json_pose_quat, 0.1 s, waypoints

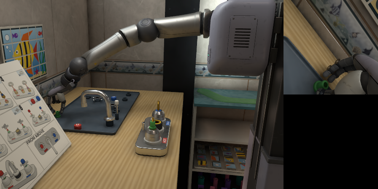R 685 -36 31, 0 0 -100, 100 5 0, 22, tips 13 22 104, 20 56 106, 5 57 105, -8 34 56. Base. Camera 183 861 396, 17 -94 -29, -98 -18 1
{"arm": {"position": [0.685, -0.036, 0.031], "rotation": [0.000, -0.691, -0.723, 0.001], "gripper": 0.022, "thumb": [0.013, 0.022, 0.104], "index": [0.020, 0.056, 0.106], "middle": [0.005, 0.057, 0.105], "ring": [-0.008, 0.034, 0.056]}, "base": [0.000, 0.000, 0.000]}

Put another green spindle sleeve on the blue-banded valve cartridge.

{"arm": {"position": [0.685, -0.036, 0.027], "rotation": [0.001, -0.685, -0.728, 0.001], "gripper": 0.011, "thumb": [0.013, 0.026, 0.104], "index": [0.020, 0.049, 0.106], "middle": [0.005, 0.051, 0.105], "ring": [-0.008, 0.034, 0.055]}}
